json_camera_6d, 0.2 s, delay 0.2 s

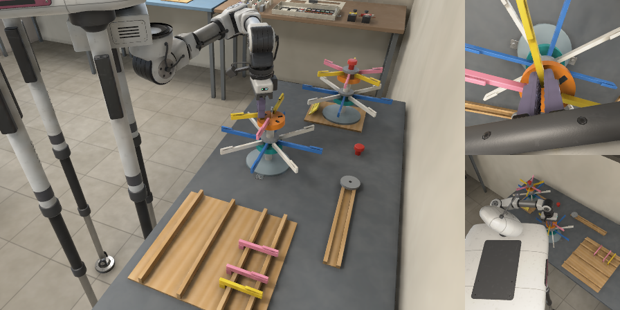R 86 -129 1054, 4 79 61, -12 -60 79, 7. Base. Camera 1538, -1 -79 -61
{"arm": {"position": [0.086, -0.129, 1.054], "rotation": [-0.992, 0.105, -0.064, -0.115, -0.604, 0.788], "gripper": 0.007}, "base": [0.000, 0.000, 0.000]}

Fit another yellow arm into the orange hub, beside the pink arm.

{"arm": {"position": [0.085, -0.122, 1.059], "rotation": [-0.991, 0.128, -0.047, -0.115, -0.605, 0.788], "gripper": 0.000}, "base": [0.000, 0.000, 0.000]}
